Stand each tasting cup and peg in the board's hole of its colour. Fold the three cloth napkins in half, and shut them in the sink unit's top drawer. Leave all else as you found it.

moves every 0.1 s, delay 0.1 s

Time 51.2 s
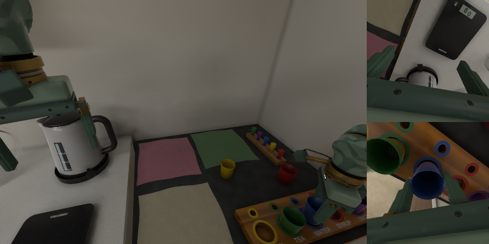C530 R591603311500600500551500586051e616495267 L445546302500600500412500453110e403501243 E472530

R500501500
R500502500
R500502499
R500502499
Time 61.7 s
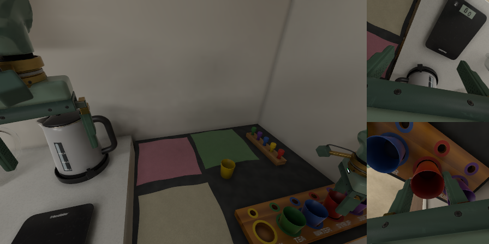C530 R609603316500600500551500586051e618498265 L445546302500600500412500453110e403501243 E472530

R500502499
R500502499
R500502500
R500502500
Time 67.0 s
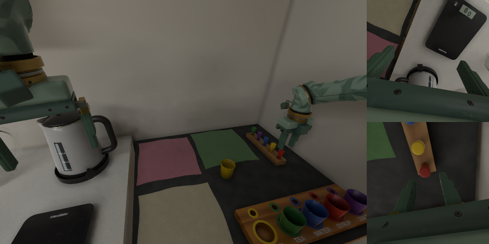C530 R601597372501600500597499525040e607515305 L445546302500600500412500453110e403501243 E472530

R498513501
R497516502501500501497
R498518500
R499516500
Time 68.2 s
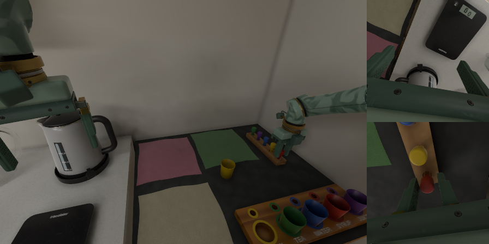C530 R600609373500600500597500524031e607521308 L445546302500600500412500453110e403501243 E472530

hold
R500499500500500500494
hold
R500500499500500500494
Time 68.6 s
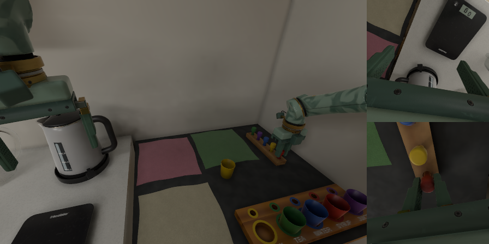C530 R600609373500600500597500524022e607521308 L445546302500600500412500453110e403501243 E472530

hold
R500499499500500500494
hold
hold
R500494500
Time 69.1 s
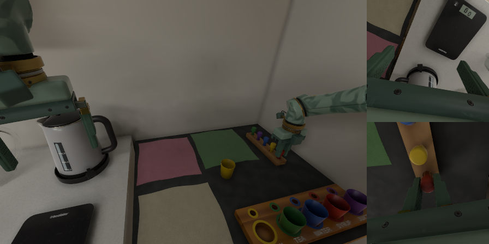C530 R600609373500600500597500524021e607521308 L445546302500600500412500453110e403501243 E472530

R500487500
R500479499
R500474497
R501477489
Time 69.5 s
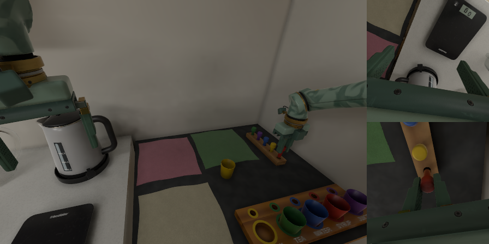C530 R600602372500600500597500524021e607518307 L445546302500600500412500453110e403501243 E472530

R502485481
R502493474
R502498471
R502500470
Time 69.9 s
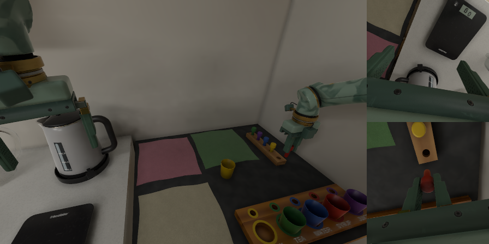C530 R601596364500600501597500524021e611512299 L445546302500600500412500453110e403501243 E472530

R502500470
R503500469
R504500469
R503500470
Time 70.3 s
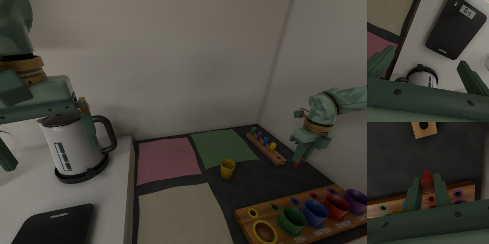C530 R603596350500600501597500524021e614506290 L445546302500600500412500453110e403501243 E472530

R503500470
R503500470
R503501471
R504506474
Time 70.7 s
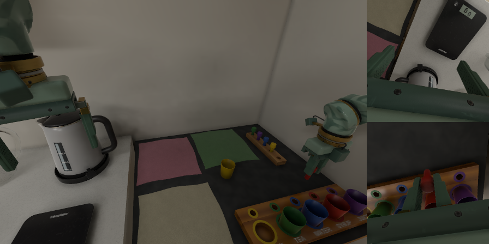C530 R604597337500600501597500524021e615500280 L445546302500600500412500453110e403501243 E472530

R504509478
R503509484
R502507490
hold
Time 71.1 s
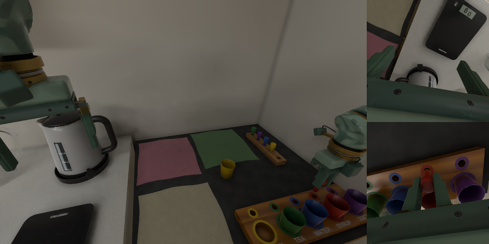C530 R606601328500600500597500523021e615498275 L445546302500600500412500453110e403501243 E472530

hold
hold
R500500499500499500500
R500502498
R500502498
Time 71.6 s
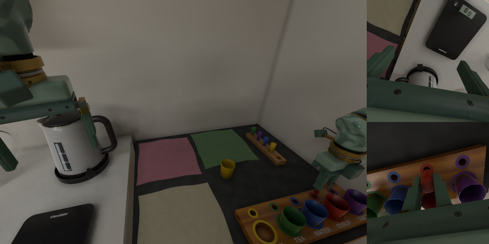C530 R606601328500600500597500524021e615498275 L445546302500600500412500453110e403501243 E472530

R499502499
R499502499
R500502499499499501500
R501502499
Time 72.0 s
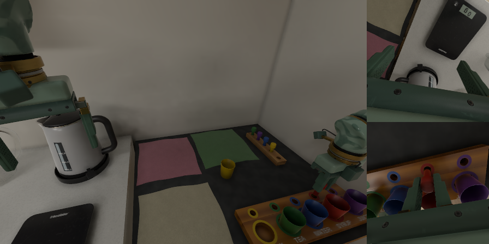C530 R606602327500600500597500524021e615498275 L445546302500600500412500453110e403501243 E472530

R500502500500500500500
R500502500
R500502499
R500502499
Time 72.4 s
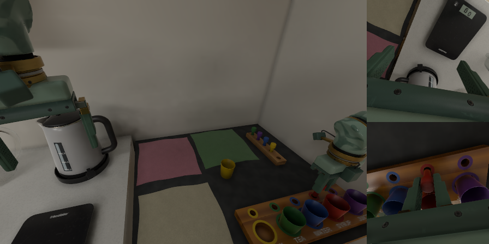C530 R606603327500600499597500525021e616499276 L445546302500600500412500453110e403501243 E472530

R500502500
R500502500
R500502500
R500502499
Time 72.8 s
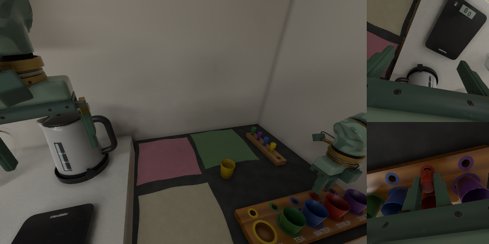C530 R606604327500600499597500525021e616500277 L445546302500600500412500453110e403501243 E472530

R500501499
R500501499
R500502500
R500502500
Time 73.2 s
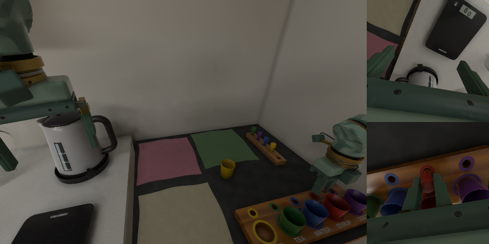C530 R606605327500600499597500525021e616500277 L445546302500600500412500453110e403501243 E472530

R500501500
R500502499
R500502499
R500502500
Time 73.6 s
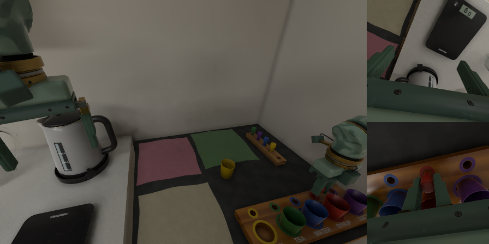C530 R606606327500600499597500525021e616501278 L445546302500600500412500453110e403501243 E472530

R500502500
hold
R499501499
R499502499
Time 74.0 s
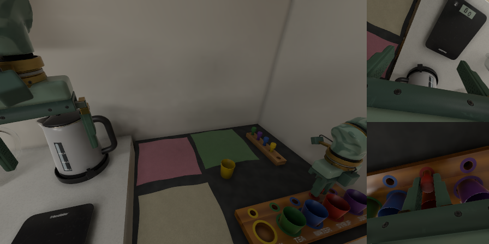C530 R606607327500600499597500525021e617501278 L445546302500600500412500453110e403501243 E472530

R500502500
R501502500
R500500500
hold
hold
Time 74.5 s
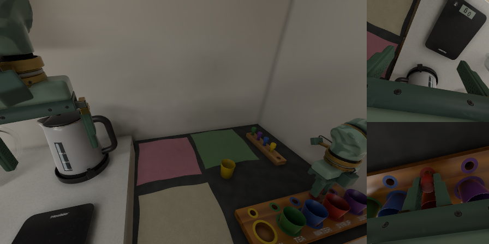C530 R606608328500600499597500525021e617502279 L445546302500600500412500453110e403501243 E472530

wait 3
R501500499500500500513
hold
hold
R500499500
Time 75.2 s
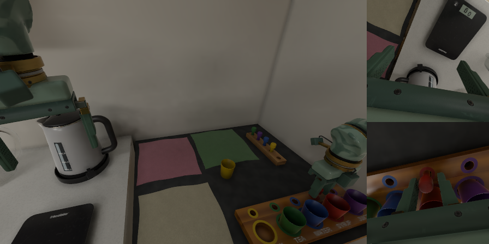C530 R606608327500600499597500525034e617501278 L445546302500600500412500453110e403501243 E472530

hold
hold
hold
hold
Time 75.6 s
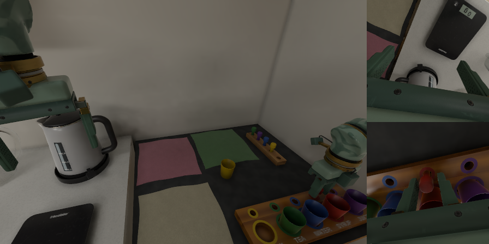C530 R606608327500600499597500525034e617501278 L445546302500600500412500453110e403501243 E472530

R500492500
R500483501500500500503
R499474505
R498470512
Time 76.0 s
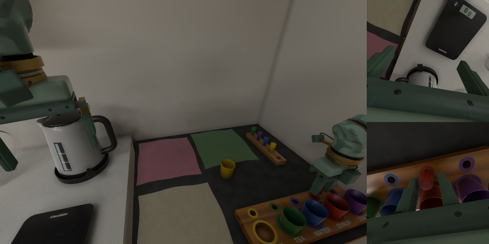C530 R606604328500600499597500525037e616500277 L445546302500600500412500453110e403501243 E472530

R497478524499501500500
R496491534498501499500
R495498538497500499500
R495500539
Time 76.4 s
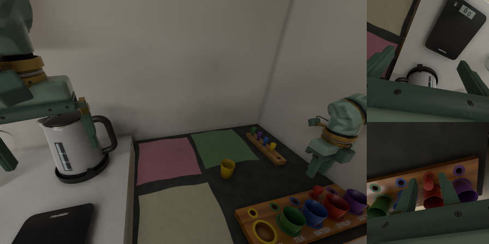C530 R604595338501600498597500524037e614499281 L445546302500600500412500453110e403501243 E472530

R496499538498501499500
R496498538498501499503
R496499538499500499500
R497499538499500499500
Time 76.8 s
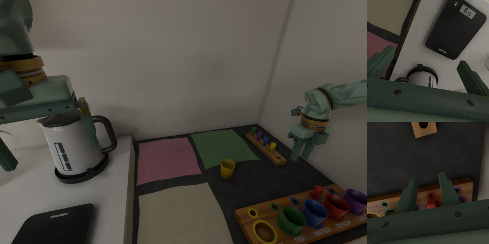C530 R602595355501600493597500524040e611507295 L445546302500600500412500453110e403501243 E472530

R497499538499501499500
R497499538499501499500
R496502536
R495506532500500499500
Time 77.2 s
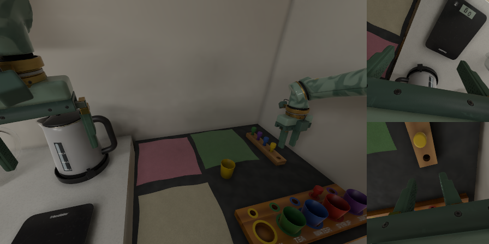C530 R599595372502599490597500523040e602515310 L445546302500600500412500453110e403501243 E472530

R497506524
R498505515
R499502507
hold
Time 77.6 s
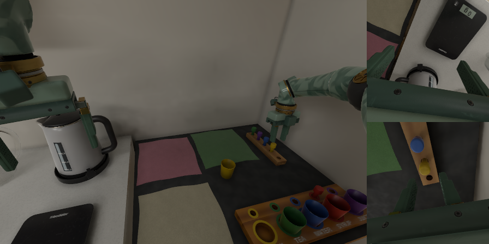C530 R597598383502599489597500523040e592522319 L445546302500600500412500453110e403501243 E472530

hold
R500500500
hold
hold
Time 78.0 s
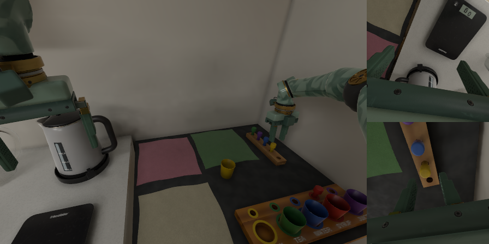C530 R597598384503599490597500524040e592522320 L445546302500600500412500453110e403501243 E472530

R499502499
R499506499500500500497
R499512500
R499516500
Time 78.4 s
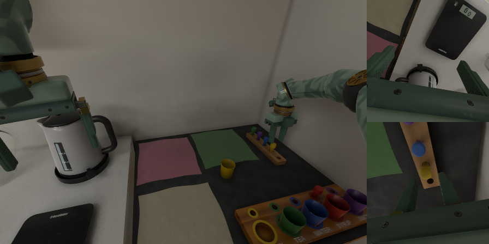C530 R597600384503599490597500524037e592523320 L445546302500600500412500453110e403501243 E472530

R499516500501499500500
R500514500
R500511499
R500507499
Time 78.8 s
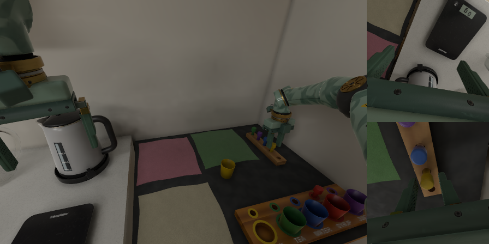C530 R596607384503599490597500525037e592526321 L445546302500600500412500453110e403501243 E472530

hold
hold
R500499500
R500500500500500500494
hold
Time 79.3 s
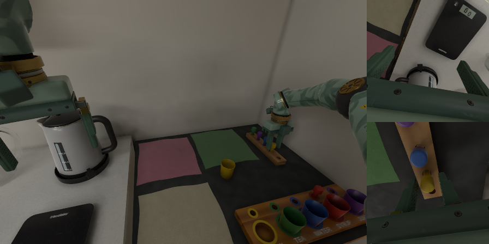C530 R596609384503599490597500524037e591527321 L445546302500600500412500453110e403501243 E472530

hold
R500499499500500500494
hold
R501499500500500500494
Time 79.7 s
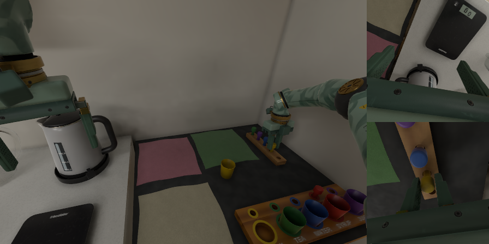C530 R596609384503599490597500525025e591527321 L445546302500600500412500453110e403501243 E472530

hold
R500499500500500500494
hold
R500499499500500500494
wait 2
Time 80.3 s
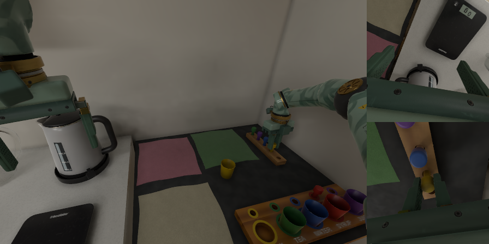C530 R596609384503599490597500525021e591527322 L445546302500600500412500453110e403501243 E472530

R500493499
R499485499
R499476498
R497472496
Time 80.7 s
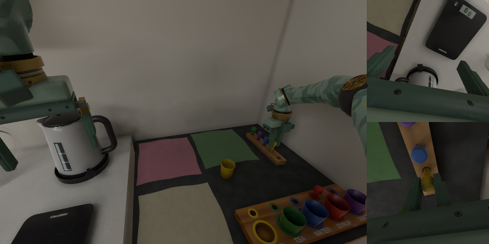C530 R596602383503600490597500524021e592523320 L445546302500600500412500453110e403501243 E472530

R490479487
R483489477
R480496473500500501500
R479499472
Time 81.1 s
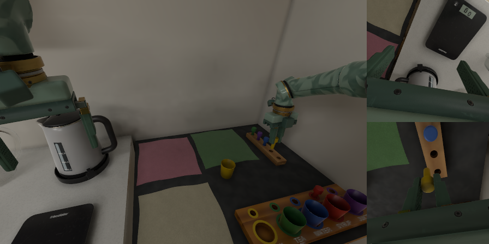C530 R591596377503600491597499525021e595516315 L445546302500600500412500453110e403501243 E472530

R479500472
R478500472
R479500471
R479500471
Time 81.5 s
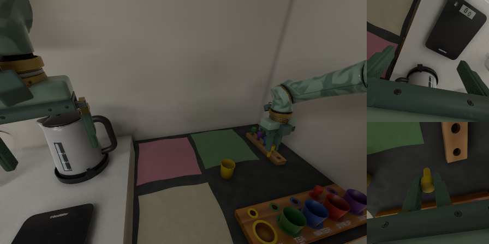C530 R583596364503600491597499524021e601510308 L445546302500600500412500453110e403501243 E472530

R479500472
R479500472499500501500
R479499472
R479499472
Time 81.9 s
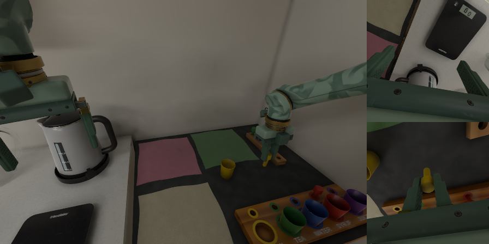C530 R574596351503600490597500524021e603505303 L445546302500600500412500453110e403501243 E472530

R479500472
R479500472
R480499472
R480499472500500501500
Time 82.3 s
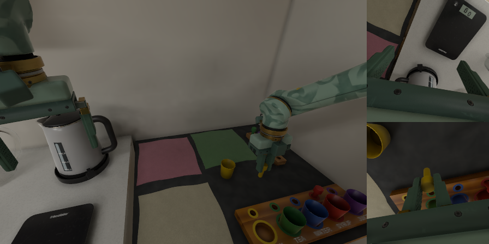C530 R565596339503599490597499524021e602501300 L445546302500600500412500453110e403501243 E472530

R479499472
R479499472
R480500472
R481501472
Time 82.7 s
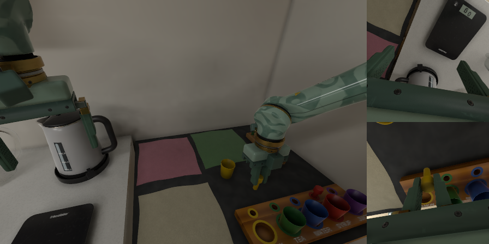C530 R556596326503600491597499524021e601497298 L445546302500600500412500453110e403501243 E472530

R486506473
R493510476
R498510482
R500508489
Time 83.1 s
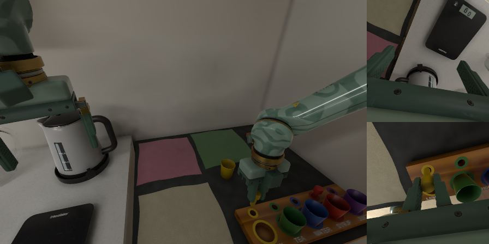C530 R551600315503599490597499524021e599496298 L445546302500600500412500453110e403501243 E472530

R500505495
hold
hold
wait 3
R501501499
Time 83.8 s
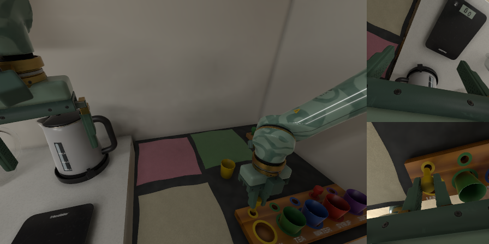C530 R551601313503599490597500524021e599497299 L445546302500600500412500453110e403501243 E472530

R502502499
R502502499
R502502500
R501502500
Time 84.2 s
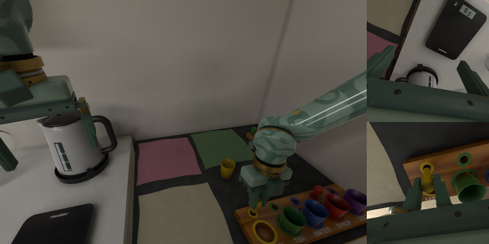C530 R552602313503599490597500524021e599497299 L445546302500600500412500453110e403501243 E472530

R500502499
R500502499
R500502499
R500502500
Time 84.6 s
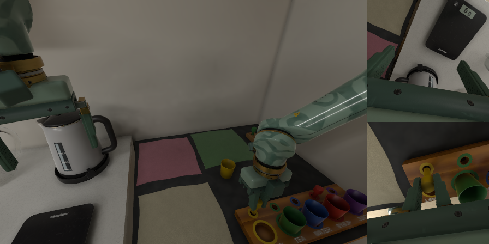C530 R552604313503599490597500524021e599498300 L445546302500600500412500453110e403501243 E472530

R500502500
R501502500
R501502499
R500502499
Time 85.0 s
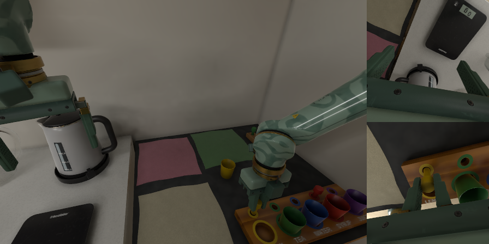C530 R552605313503599490597500524021e599498301 L445546302500600500412500453110e403501243 E472530

hold
R500501500
R500502500
R500502500
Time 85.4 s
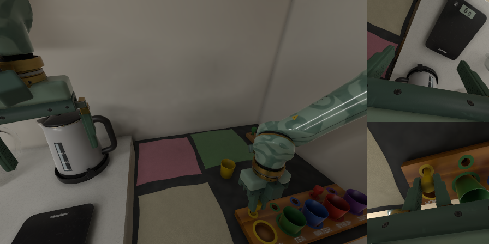C530 R552606313503599490597500524021e599499301 L445546302500600500412500453110e403501243 E472530

R500502499
R500502499
R500502500
R500501500
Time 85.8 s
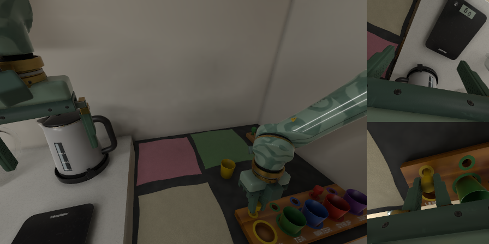C530 R552607313503599490597500524021e598499302 L445546302500600500412500453110e403501243 E472530

R500501499
R500502499
R500502500
R500502500
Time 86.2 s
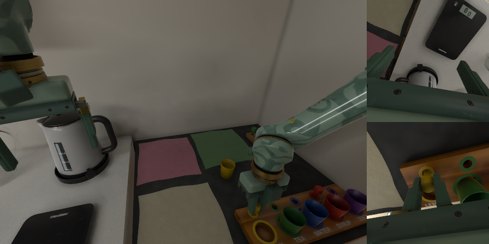C530 R552608313503599490597500524021e598500303 L445546302500600500412500453110e403501243 E472530

R500500500
hold
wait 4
R501500499500500500513
hold
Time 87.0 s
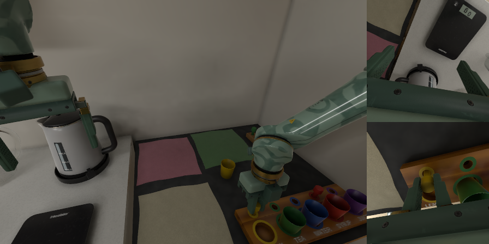C530 R552608313503599490597500524021e598500303 L445546302500600500412500453110e403501243 E472530

hold
hold
hold
R500499500
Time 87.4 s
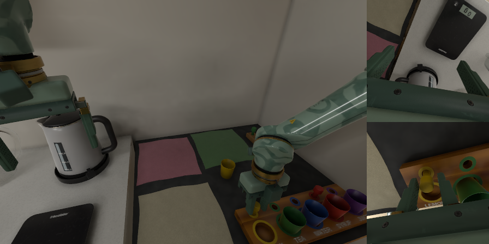C530 R552608313503599490597500524034e598500303 L445546302500600500412500453110e403501243 E472530

hold
hold
R500492500
R500483501500500500503
R502474504
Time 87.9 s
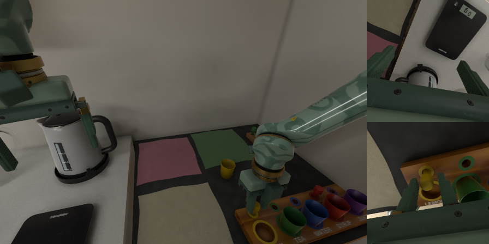C530 R552605313503599490597500524034e598499302 L445546302500600500412500453110e403501243 E472530

R506470510501500500500
R513479521502500501500
R518492530503500501500
R521498534504500500500
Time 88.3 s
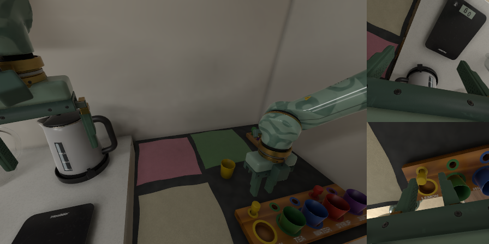C530 R556595320501600492597501524037e603495294 L445546302500600500412500453110e403501244 E472530

R521499535505500500500
R521500534505500501500
R522500534504500500500
R522500534504500500500
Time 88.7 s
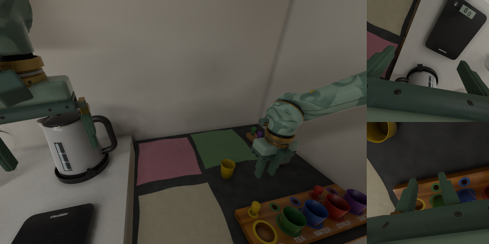C530 R565595336499600499597501524037e606498293 L445546302500600500412500453110e403501243 E472530

R521501534505500500500
R521500534505500500500
R521499534505500501503
R521500534505500501500
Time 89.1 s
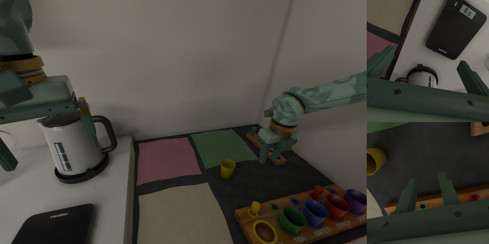C530 R574595351498600505597500524037e608503295 L445546302500600500412500453110e403501243 E472530

R521500534504500500500
R521500534504500500500
R521500534505500500500
R521500534505500501500
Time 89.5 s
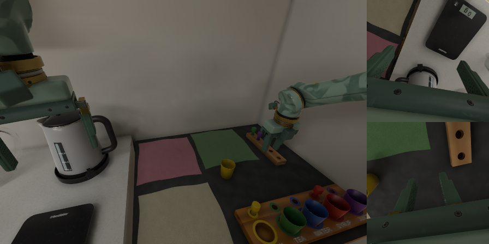C530 R583595367497599511597501524040e609509299 L445546302500600500412500453110e403501243 E472530

R521499534505500501500
R521500534505500500500
R520501534505501500500
R514503534504501500500
